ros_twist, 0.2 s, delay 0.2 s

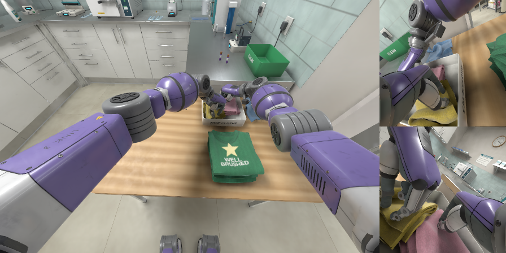R 718 -182 834, 20 19 -96, 69 67 28, 0, tips 15 40 125, 16 52 126, 6 44 73, -10 40 65. L 612 -136 840, -4 -1 -100, -45 89 0, 5, tips 15 -33 124, 15 -62 125, 6 -44 73, -10 -40 64. Base. Head 0 52. Camera 160 0 1310, 62 0 -78, 0 -100 0

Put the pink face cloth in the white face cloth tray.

right_twist: {linear: {x: 0.000, y: 0.000, z: 0.000}, angular: {x: 0.00, y: 0.00, z: 0.00}}
right_gripper: {position: 0.001}
right_thumb: {thumb_x: 0.000, thumb_y: 0.000, thumb_z: 0.000}
right_index: {index_x: 0.000, index_y: 0.000, index_z: 0.000}
right_middle: {middle_x: 0.000, middle_y: 0.000, middle_z: 0.000}
right_ring: {ring_x: 0.000, ring_y: 0.000, ring_z: 0.000}
left_twist: {linear: {x: 0.000, y: 0.000, z: -0.007}, angular: {x: 0.00, y: 0.00, z: 0.00}}
left_gripper: {position: 0.005}
left_thumb: {thumb_x: 0.000, thumb_y: 0.000, thumb_z: 0.000}
left_index: {index_x: 0.000, index_y: 0.000, index_z: 0.000}
left_middle: {middle_x: 0.000, middle_y: 0.000, middle_z: 0.000}
left_ring: {ring_x: 0.000, ring_y: 0.000, ring_z: 0.000}
cmd_vel: {linear: {x: 0.000, y: 0.000}, angular: {z: 0.00}}
head: {pan: 0.00, tilt: 0.00}
